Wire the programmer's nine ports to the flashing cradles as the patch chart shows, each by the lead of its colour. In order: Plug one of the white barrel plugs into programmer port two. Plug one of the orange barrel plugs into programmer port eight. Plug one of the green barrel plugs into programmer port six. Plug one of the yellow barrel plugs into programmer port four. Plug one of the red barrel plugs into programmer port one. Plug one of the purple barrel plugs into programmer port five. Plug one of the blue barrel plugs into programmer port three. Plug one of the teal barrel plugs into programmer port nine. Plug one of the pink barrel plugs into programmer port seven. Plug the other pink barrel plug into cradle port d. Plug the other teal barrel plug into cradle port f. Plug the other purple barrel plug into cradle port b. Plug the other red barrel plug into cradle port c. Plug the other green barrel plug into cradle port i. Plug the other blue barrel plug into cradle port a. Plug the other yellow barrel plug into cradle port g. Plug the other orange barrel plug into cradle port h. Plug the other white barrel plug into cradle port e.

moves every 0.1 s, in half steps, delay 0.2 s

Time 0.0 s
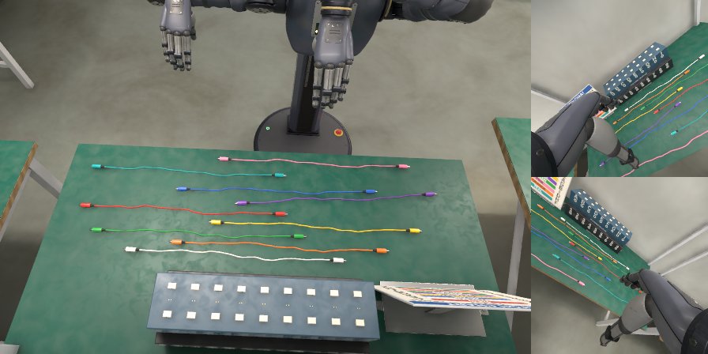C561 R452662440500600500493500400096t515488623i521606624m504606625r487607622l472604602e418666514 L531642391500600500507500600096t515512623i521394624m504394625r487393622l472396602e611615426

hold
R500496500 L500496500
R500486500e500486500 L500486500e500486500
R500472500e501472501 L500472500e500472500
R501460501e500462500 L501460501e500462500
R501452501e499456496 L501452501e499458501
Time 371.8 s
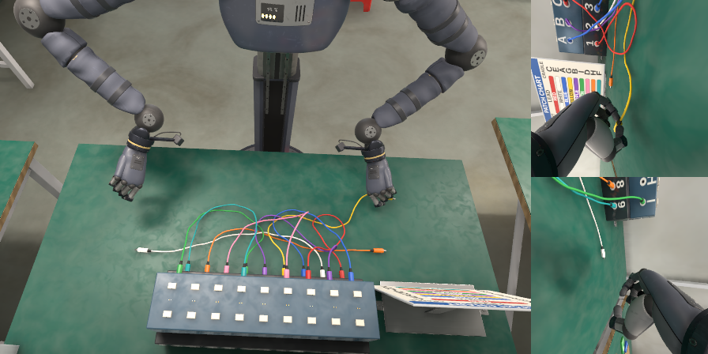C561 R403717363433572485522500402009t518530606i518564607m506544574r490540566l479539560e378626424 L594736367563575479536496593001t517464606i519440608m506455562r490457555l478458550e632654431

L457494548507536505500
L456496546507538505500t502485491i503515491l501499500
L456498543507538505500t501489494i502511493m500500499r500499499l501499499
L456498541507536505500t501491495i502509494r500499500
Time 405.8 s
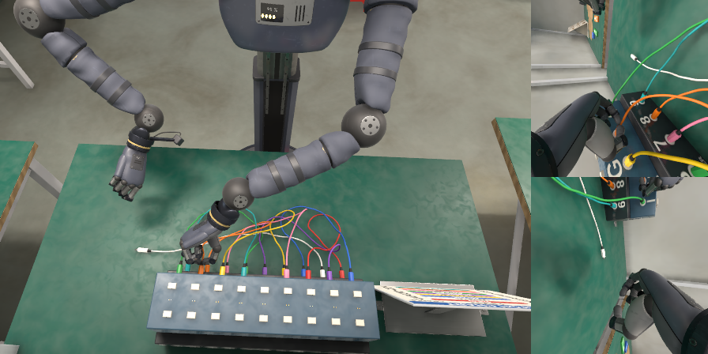C561 R403717363433573485522500402009t518530606i518564607m506544574r490540566l479539560e378626424 L463713308503572431600491495000t518464607i519447609m507456564r490457557l478459552e555651368

Lt500509502i499489501
L500498503t499504500i499496500r500499503l500500502
L501490504m500500502r500500502l500500501
L504482510t500499499i500501500
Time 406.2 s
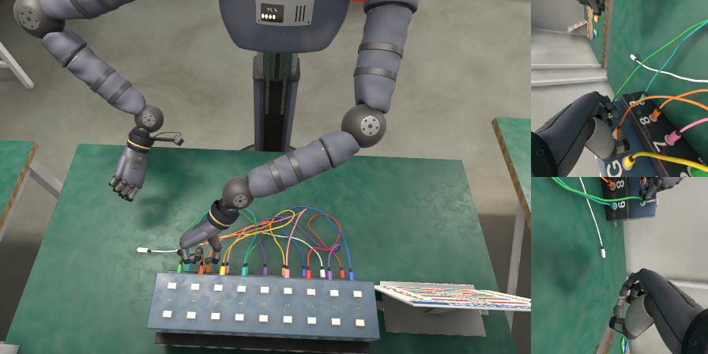C561 R403717363433573485522500402009t518530606i518564607m506544574r490540566l479539560e378626424 L463713309503572431600491495010t518471607i518435608m507456573r490460565l479461559e555651368

L509474519
L517468528
L537466537
L556468543500498500500
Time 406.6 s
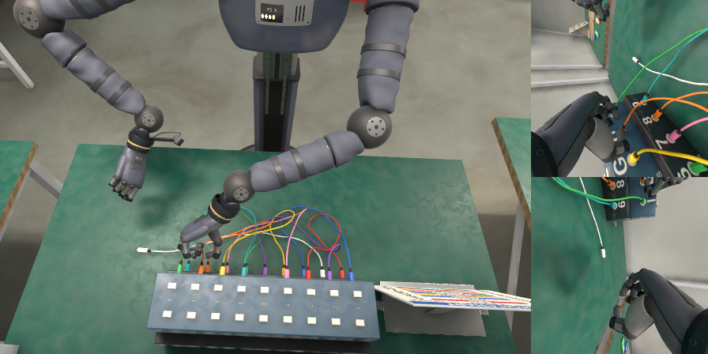C561 R403717363433573485522500402009t518530606i518564607m506544574r490540566l479539560e378626424 L464708312503572431600491495010t517471606i518435608m507457574r490460566l479461560e558651368

L579476544499492501500
L592486544499484501500
L600494538500478500500e585520531
L602498534500474500500e581518535
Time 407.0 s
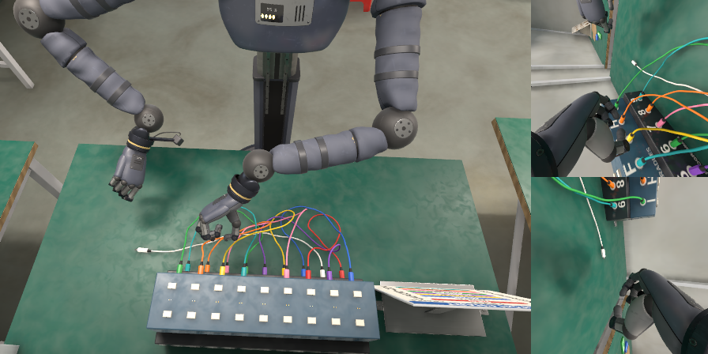C561 R403717363433573485522500402009t518530606i518564607m506544574r490540566l479539560e378626424 L477702321505572430600492499010t517471606i518435608m507457574r490460566l479461560e574653369

L603500530499472501500
L604502527499470501500
L605504523499470499500
L604504521500468500500
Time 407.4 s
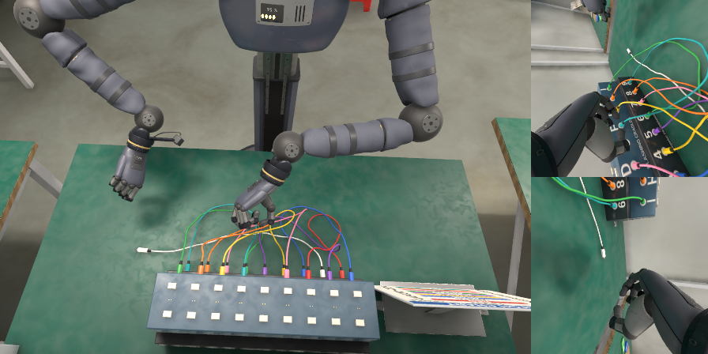C561 R403717363433573485522500402009t518530606i518564607m506544574r490540566l479539560e378626424 L500701328517571432598494518010t517471606i518435608m507457574r490460566l479461560e592658377

L604504521499468501500e563502548
L605506520499468501500e563496548
L604508519499466501500e559494549
L604508519499466501500e554492550
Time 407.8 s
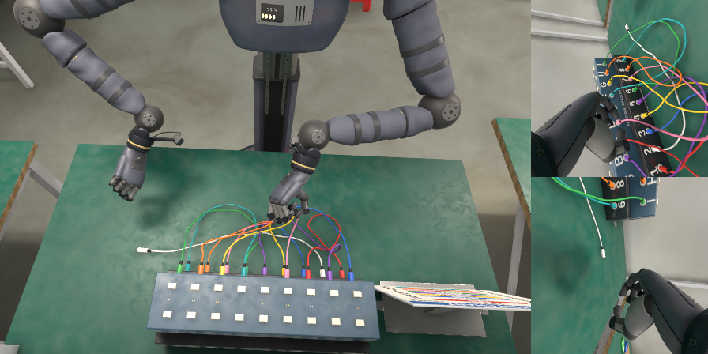C561 R403717363433573485522500402009t518530606i518564607m506544574r490540566l479539560e378626424 L522702333531571437592495539010t517471606i518435608m507457574r490460566l479461560e606660388

L604508519497466500500e553490549
R500500497 L604510521497466500500e549486547
R504502480500504500500 L604512521499466501500
R509506459500508500500 L602514520500466500500
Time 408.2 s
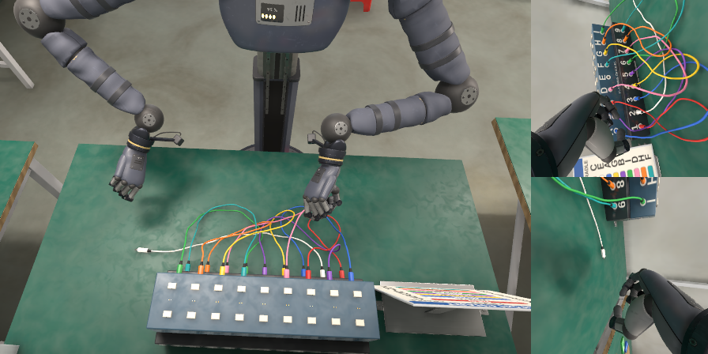C561 R403717363433573485522500402009t518530606i518564607m506544574r490540566l479539560e378626424 L546704338545571446579497561010t517471606i518435608m507457574r490460566l479461560e619658399

R515508437500514500500 L604516519500468500500
R519508420500518500500 L602518520499468501500
R522510406500522500500 L604520521499468501500e539466537
R526514401500526500500 L602522523499470501500e537462531
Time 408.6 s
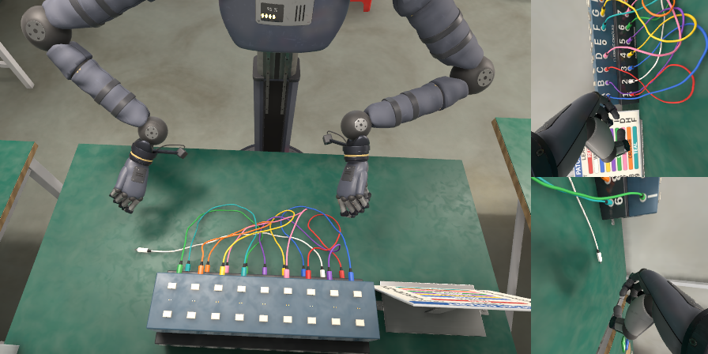C561 R405718353432573490514500401009t518530606i518564607m506544574r490540566l479539560e381631419 L568707343556571458562498578010t517471606i518435608m507457574r490460566l479461560e629653409

R524520408500524500500 L602524523499472501500
R519526423500520500500 L598526524500474500500
R512526445500514500500e544528454 L590524524500476500500
R509524465500508500500 L577522522500480500500
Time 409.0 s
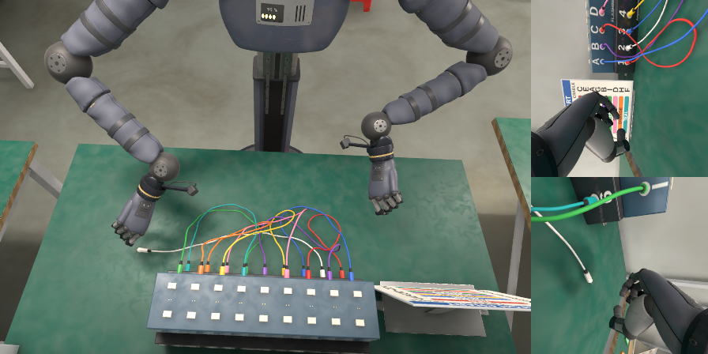C561 R410722334431573503496500400009t518530606i518564607m506544574r490540566l479539560e391642405 L591712349563572470544500590010t517471606i518435608m507457574r490460566l479461560e637645417

R504514483 L557518515500486500500
L538514512500492500500
L520508507
L506502503499498499500
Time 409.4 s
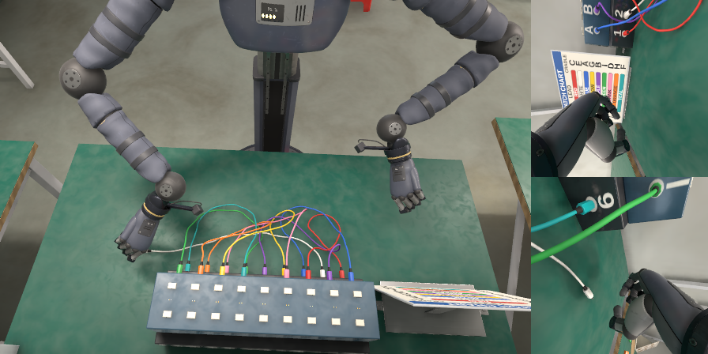C561 R412726327431572507491501400009t518530606i518564607m506544574r490540566l479539560e399647397 L606716353566572478532500595010t517471606i518435608m507457574r490460566l479461560e641639422

L500500500
L500500500500500500500
L500500500
R503502500
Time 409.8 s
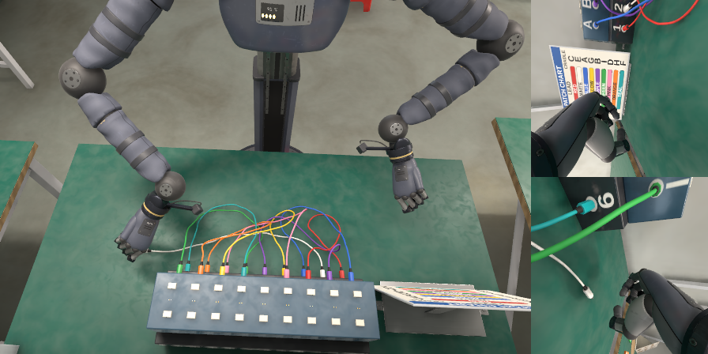C561 R412726328431573506491500400009t518530606i518564607m506544574r490540566l479539560e399647398 L607717354566572479530500595010t517471606i518435608m507457574r490460566l479461560e642639423

R508514500
R516530499
R517544498500500503500
R517548498
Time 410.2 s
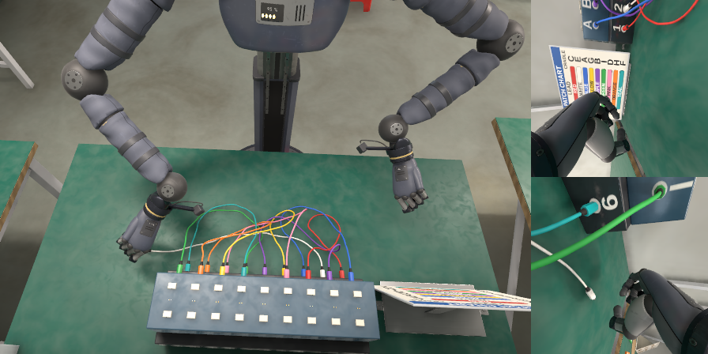C561 R413728328431573506491500400009t518530606i518564607m506544574r490540566l479539560e399648397 L607717354566572479531500595010t517471606i518435608m507457574r490460566l479461560e642638423

R513544499
R506536500
R500530500
R501530501
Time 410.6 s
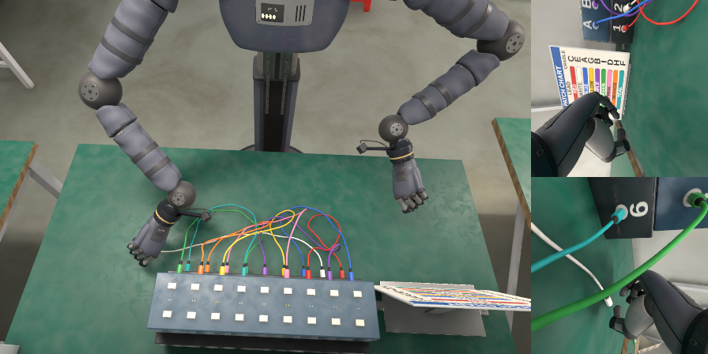C561 R416738327431572507491500400009t518530606i518564607m506544574r490540566l479539560e406653396 L607717354566572479531500595010t517471606i518435608m507457574r490460566l479461560e642638423

R500524500
R501516499
hold
hold
